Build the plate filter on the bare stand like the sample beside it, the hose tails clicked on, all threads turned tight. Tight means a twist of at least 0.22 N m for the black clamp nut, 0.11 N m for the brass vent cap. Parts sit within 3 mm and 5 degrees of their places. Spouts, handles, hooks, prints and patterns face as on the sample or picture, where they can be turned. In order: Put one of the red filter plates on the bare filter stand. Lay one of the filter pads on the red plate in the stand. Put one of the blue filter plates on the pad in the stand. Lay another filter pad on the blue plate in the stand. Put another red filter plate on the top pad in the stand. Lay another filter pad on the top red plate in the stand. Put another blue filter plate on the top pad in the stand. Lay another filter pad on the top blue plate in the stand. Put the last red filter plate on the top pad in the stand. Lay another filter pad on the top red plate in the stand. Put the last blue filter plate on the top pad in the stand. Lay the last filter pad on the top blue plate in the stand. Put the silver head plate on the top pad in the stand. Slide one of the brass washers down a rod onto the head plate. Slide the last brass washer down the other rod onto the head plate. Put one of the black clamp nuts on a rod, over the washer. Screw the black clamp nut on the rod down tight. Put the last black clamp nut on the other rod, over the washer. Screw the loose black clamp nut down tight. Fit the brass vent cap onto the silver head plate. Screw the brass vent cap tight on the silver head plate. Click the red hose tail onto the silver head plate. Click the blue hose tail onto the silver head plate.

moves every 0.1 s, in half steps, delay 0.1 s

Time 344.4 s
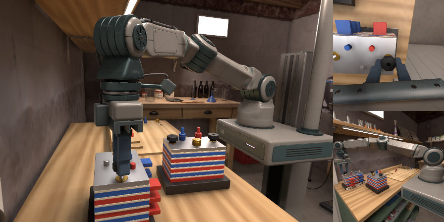C510 R482544340500600500542500409031e524483417

R501510502
R500506500
hold
hold
R500504500500518500500
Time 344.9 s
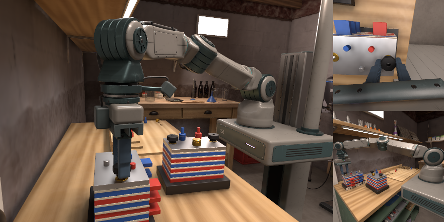C510 R482545340500600500542500409031e524484417

R500504500500542500500
R500504500500574500500
R500504500500596500500
R500504500500610500500e500498500
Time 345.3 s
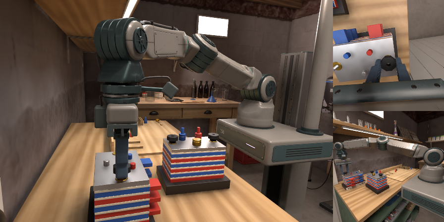C510 R482545340500600500516500401031e525483417

R500504500500612500500
R500504500500612500500
R500504500500612500500
R500504498500614500500
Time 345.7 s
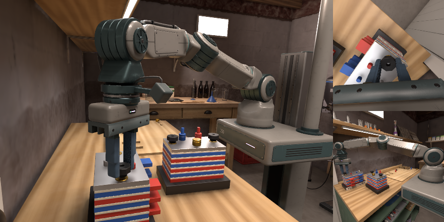C510 R482545340500600500443500418031e525482417

R500504498500614500500
R499504498500614500500
R499504498498612500500
R499504498498612500500
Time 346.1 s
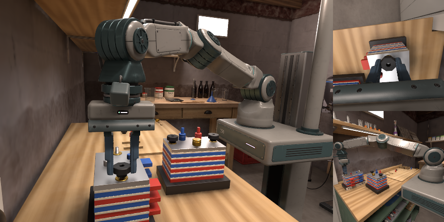C510 R482545341500600500401500484031e527480416

R499504498498612500500e501496496
R499502498498614500500
R499502498498614500500
R499502498498612500500
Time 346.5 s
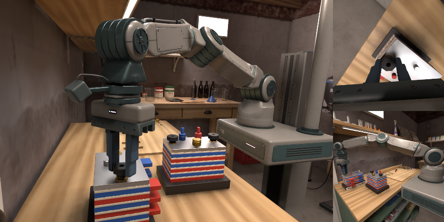C510 R482545341500600500419500558031e528478415

R497502497498612500500
R497502497498612500500
R497502497498614500500
R496502499498614500500
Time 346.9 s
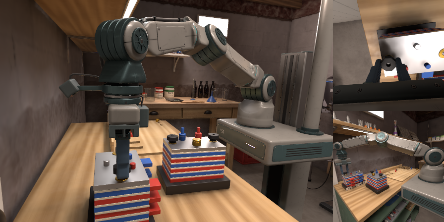C510 R482545340500600501494499600031e531477412

R496502499498612500500e504496499
R496502499498612500500
R498502500498612501500
R498502500500612502500
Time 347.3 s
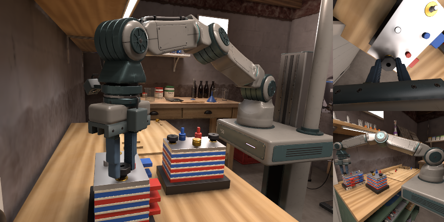C510 R482545340500600500559499581031e532477412

R498502500500612500500
R498502500500612500500
R498502500500608502500
R498502500500592502500e504494499
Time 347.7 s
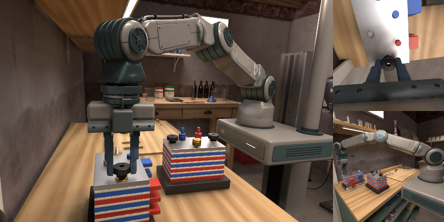C510 R482545340500600500599500514031e534476410

R498502500500568500500
R498502500500538500500
hold
hold
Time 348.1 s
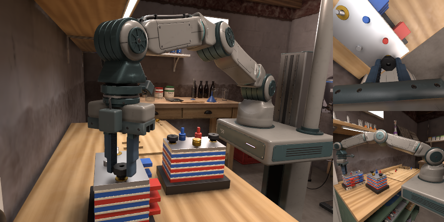C510 R482545340500600500594500465031e535475409

R498500500500500502500
hold
hold
R498502500500490500513
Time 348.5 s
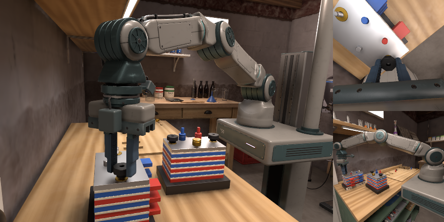C510 R482545340500600500593500464031e535475409

R498502500500476500500
R500502500500454502500
R502498500500432502500
R501498502500410500500
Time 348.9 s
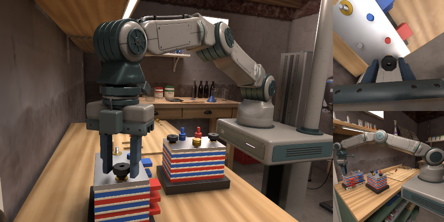C510 R482546340500600500598500480044e534475410

R500500502500394500500
R500500500500386500500
R500498500500384500500
R500500500500384500500
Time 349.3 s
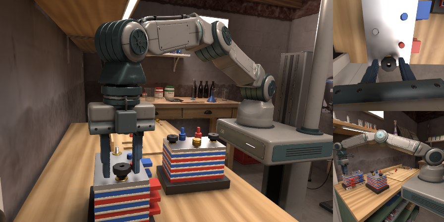C510 R482546340500600500588500548044e533475411

R500502500500384500500
R500500500500384500500e487510511
R500498502500384500500
R500500502500384500500
